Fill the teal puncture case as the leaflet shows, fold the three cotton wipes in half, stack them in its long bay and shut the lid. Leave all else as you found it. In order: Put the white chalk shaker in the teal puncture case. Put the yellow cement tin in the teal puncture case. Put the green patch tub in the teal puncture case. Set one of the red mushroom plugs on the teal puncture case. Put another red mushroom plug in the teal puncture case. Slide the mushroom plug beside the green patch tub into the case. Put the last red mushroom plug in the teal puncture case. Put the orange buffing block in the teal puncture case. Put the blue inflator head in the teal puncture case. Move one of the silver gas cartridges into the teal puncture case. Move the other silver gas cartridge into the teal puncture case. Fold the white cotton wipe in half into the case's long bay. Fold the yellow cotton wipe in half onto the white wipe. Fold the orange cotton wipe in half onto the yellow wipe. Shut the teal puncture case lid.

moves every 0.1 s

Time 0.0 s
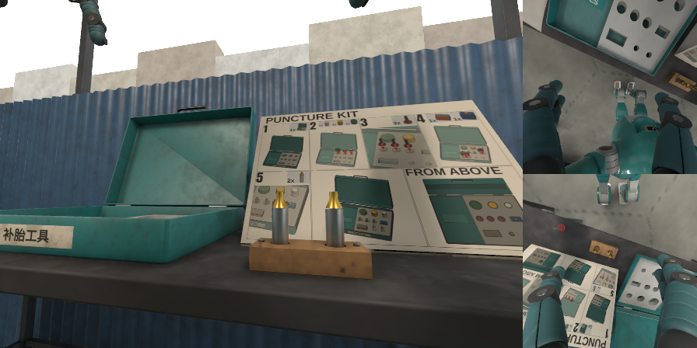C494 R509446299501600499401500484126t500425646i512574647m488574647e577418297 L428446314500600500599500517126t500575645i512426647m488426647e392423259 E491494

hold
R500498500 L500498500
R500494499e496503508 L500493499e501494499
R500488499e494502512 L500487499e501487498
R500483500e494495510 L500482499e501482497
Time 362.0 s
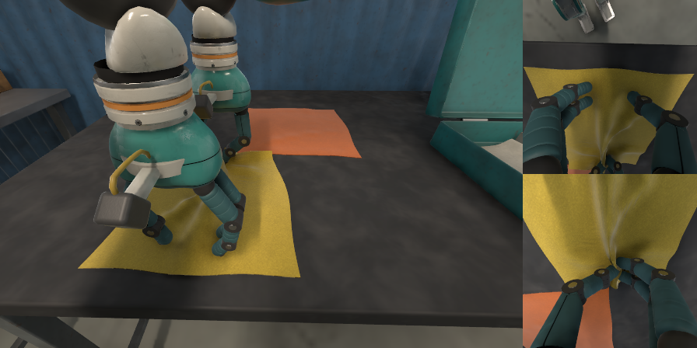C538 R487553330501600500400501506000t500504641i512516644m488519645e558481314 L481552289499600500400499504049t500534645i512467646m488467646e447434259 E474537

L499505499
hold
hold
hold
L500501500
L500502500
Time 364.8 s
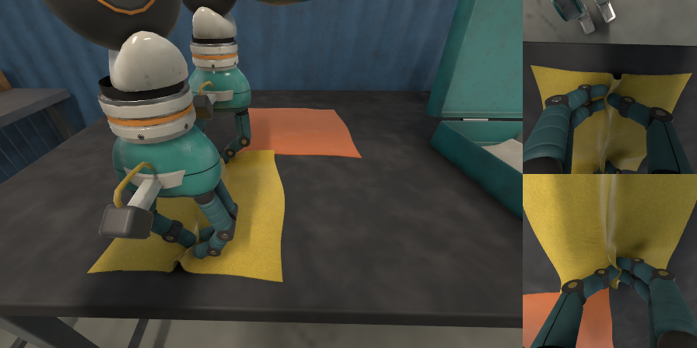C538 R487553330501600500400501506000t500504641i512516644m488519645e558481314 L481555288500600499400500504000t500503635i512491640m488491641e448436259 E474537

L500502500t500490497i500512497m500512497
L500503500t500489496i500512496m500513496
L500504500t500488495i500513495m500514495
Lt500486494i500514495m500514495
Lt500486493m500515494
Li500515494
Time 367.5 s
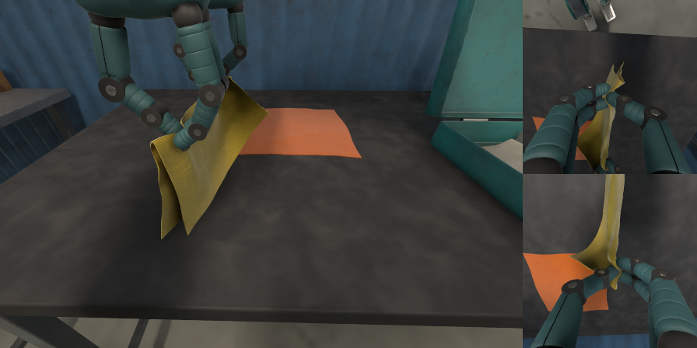C538 R486522339500600499400500501000t500504641i512516644m488519645e557465316 L481522297499600500400499501000t500503640i512493644m488493644e442420251 E474537

R500496506 L500497505
L500499502
hold
hold
hold
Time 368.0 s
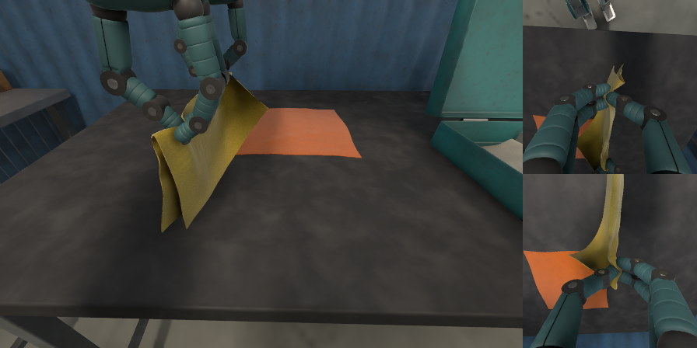C538 R486521340500600499400500501000t500504641i512516644m488519645e556464316 L481521297499600500400499501000t500503640i512493644m488493644e442420251 E474537

hold
hold
hold
hold
hold
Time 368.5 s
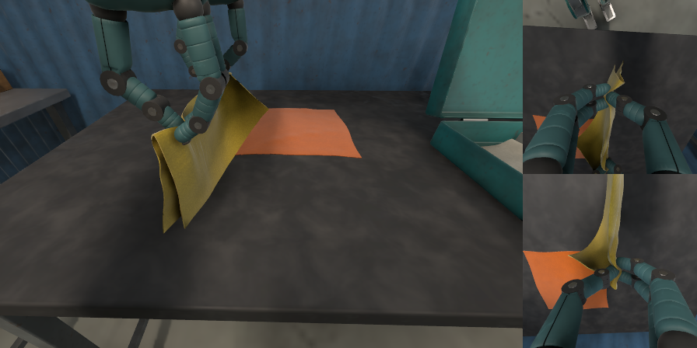C538 R486521340500600499400500501000t500504641i512516644m488519645e556464316 L481521297499600500400499501000t500503640i512493644m488493644e442420251 E474537

hold
hold
hold
hold
hold
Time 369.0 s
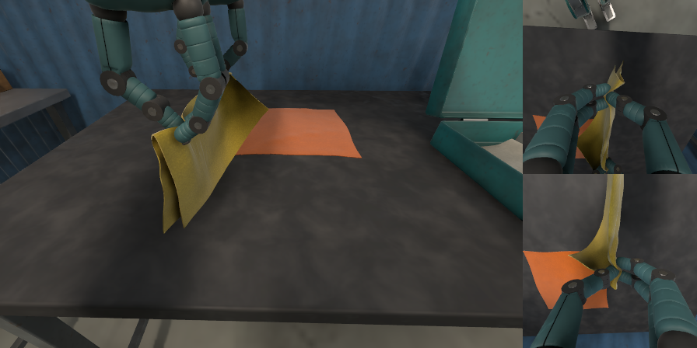C538 R486521340500600499400500501000t500504641i512516644m488519645e556464316 L481521297499600500400499501000t500503640i512493644m488493644e442420251 E474537

hold
hold
hold
hold
hold
B500499500
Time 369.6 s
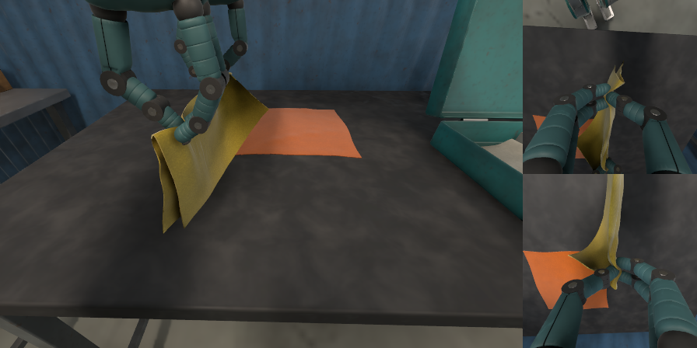C538 R486521340500600499400500501000t500504641i512516644m488519645e556464316 L481521297499600500400499501000t500503640i512493644m488493644e442420251 E474537

B498496500
B496492500
B493487500
B491482500
B489478500
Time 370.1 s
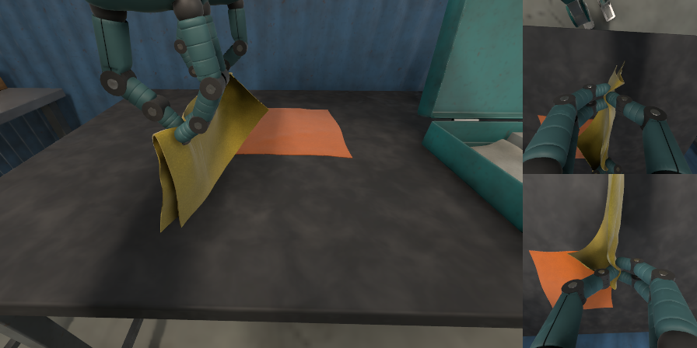C538 R486521340500600499400500501000t500504641i512516644m488519645e557464316 L481521297500600500400500501000t500503640i512493644m488493644e442420251 E474537

B488475499
B486472499
B485469500
L501500500 B484466500
B483465499
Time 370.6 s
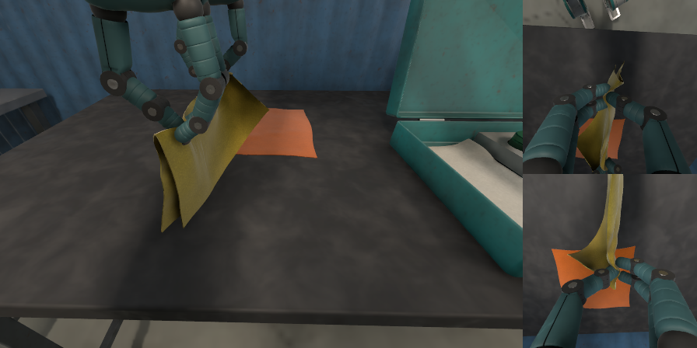C538 R486521340500600499400500501000t500504641i512516644m488519645e556464316 L481521297499600500400499501000t500503640i512493644m488493644e442420251 E474537

B481463499
B481463500
B482462500
B482463499
B482465499
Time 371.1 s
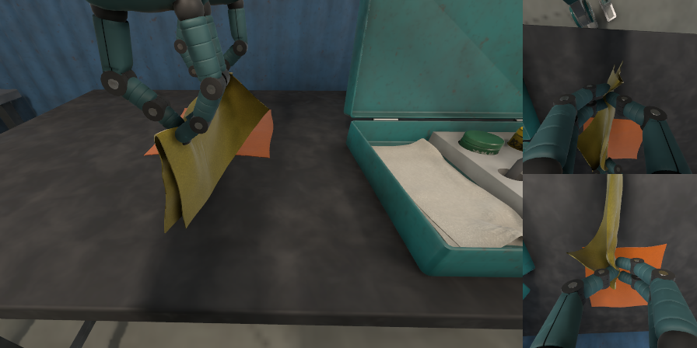C538 R486521340500600499400500501000t500504641i512516644m488519645e556464316 L481521297499600500400499501000t500503640i512493644m488493644e442420251 E474537

B484467500
B485469500
B486471500
B487474500
B489478500
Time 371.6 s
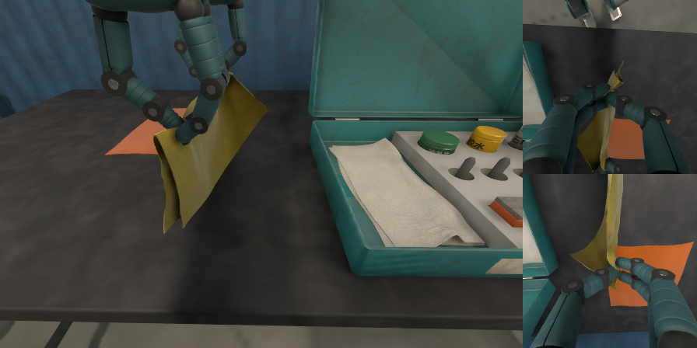C538 R486521340500600499400500501000t500504641i512516644m488519645e556464316 L481521297499600500400499501000t500503640i512493644m488493644e442420251 E474537

B491482499
B494487499
B496491500
hold
hold
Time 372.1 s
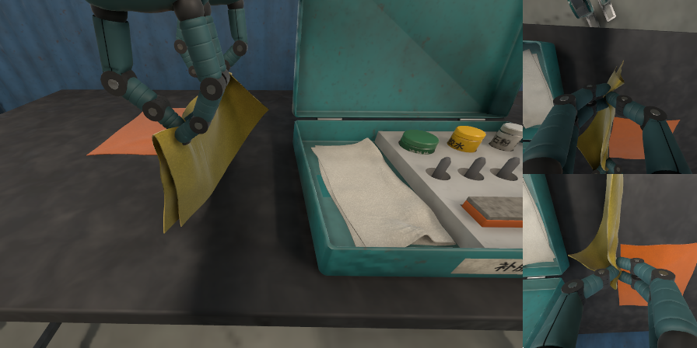C538 R486521340500600499400500501000t500504641i512516644m488519645e556464316 L481521297499600500400499501000t500503640i512493644m488493644e442420251 E474537

hold
hold
hold
hold
hold
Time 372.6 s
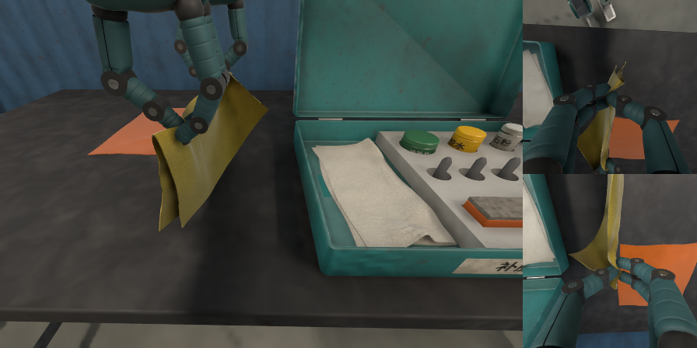C538 R486521340500600499400500501000t500504641i512516644m488519645e556464316 L481521297499600500400499501000t500503640i512493644m488493644e442420251 E474537

R498500500 L498500500
R496500500 L496500500 B499498500
R495500499 L495500500 B498495500
R494500499 L494500499 B497493500
R493500500 L492500499 B497492500
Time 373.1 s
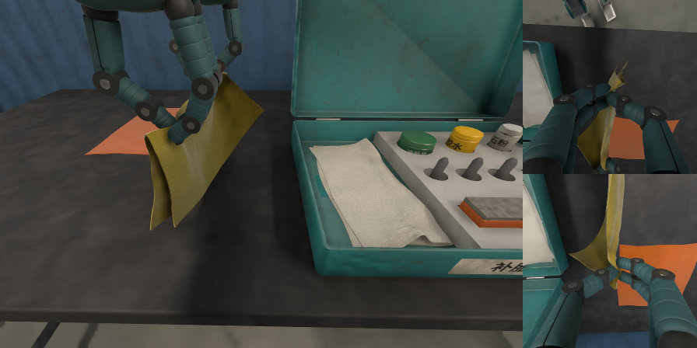C538 R484521339500600499400500501000t500504641i512516644m488519645e554464315 L479521297500600500400500501000t500503640i512493644m488493644e441420250 E474537

R490500500 L490500499 B496490500
R487500499 L488500500 B495489500
R487500499 L487500500 B495488500
R487499499 L486499499 B495487500
R485500499 L485500499 B495486500
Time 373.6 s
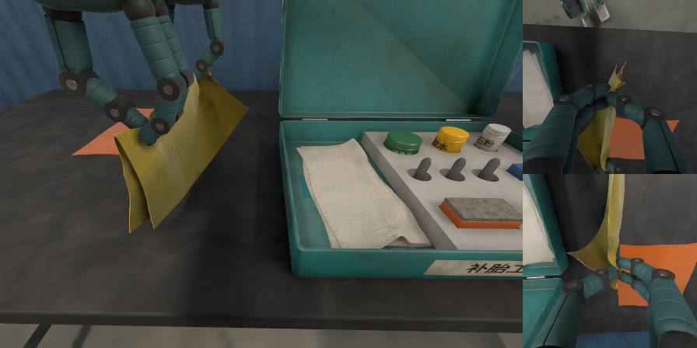C538 R477521339500600499400500501000t500504641i512516644m488519645e547464314 L472521297499600500400499501000t500503640i512493644m488493644e436419249 E474537

R485501499 L485500499 B494486500
R484500499 L485500499 B494486500
R484499498 L484500499 B494485500
R484499498 L484500499 B494485500
R485501499 L485500500 B494486500
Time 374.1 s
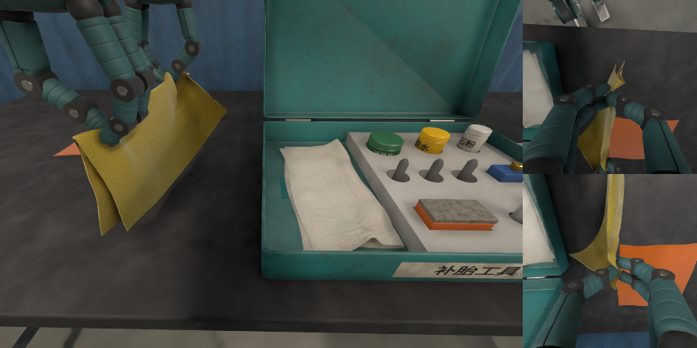C538 R468521338500600499400500501000t500504641i512516644m488519645e538465312 L464521296500600500400500501000t500503640i512493644m488493644e430419246 E474537

R486500500 L485500499 B494486500
R486500499 L485500499 B495487500
R487500499 L488500499 B495488500
R488500499 L489500499 B495489500
R490500499 L490500499 B496491500
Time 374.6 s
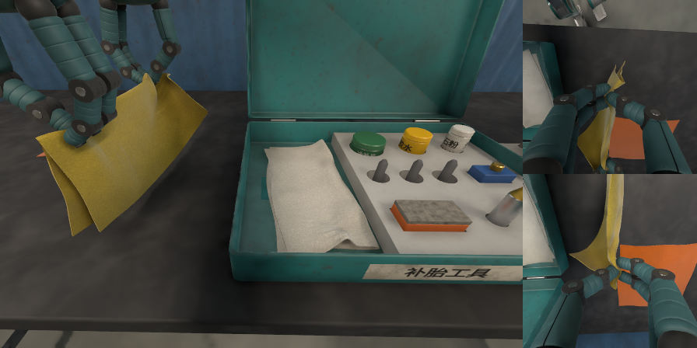C538 R461521338500600499400500501000t500504641i512516644m488519645e530464308 L457521296500600500400500501000t500503640i512493644m488493644e425419244 E474537

R492500499 L492500500 B497493500
R493500500 L492500500 B498494500
R494500500 L494500500 B498495500
R497500500
hold
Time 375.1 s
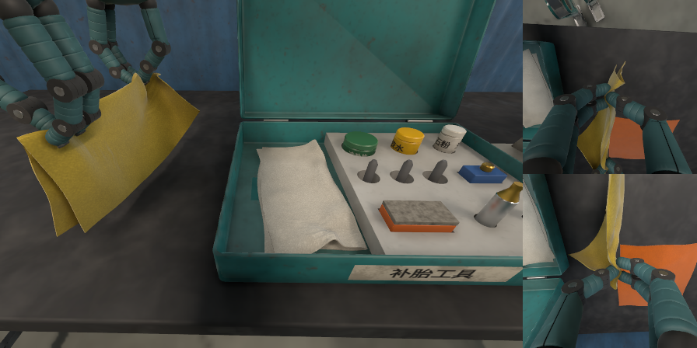C538 R458521338500600499400500501000t500504641i512516644m488519645e525464306 L454521296499600500400499501000t500503640i512493644m488493644e423420243 E474537

L499500500
hold
hold
hold
hold
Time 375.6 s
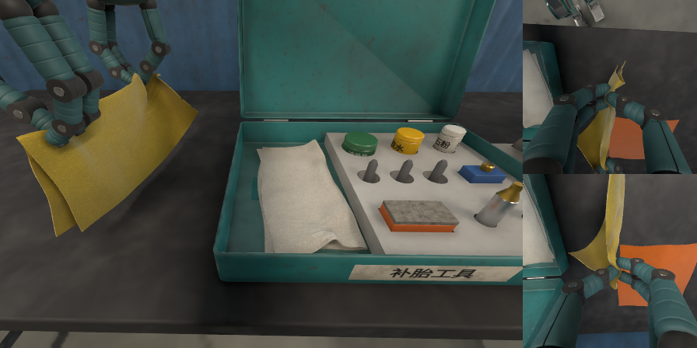C538 R458521338500600500400500501000t500504641i512516644m488519645e526464306 L453521296499600500400499501000t500503640i512493644m488493644e423420243 E474537

hold
hold
hold
hold
hold
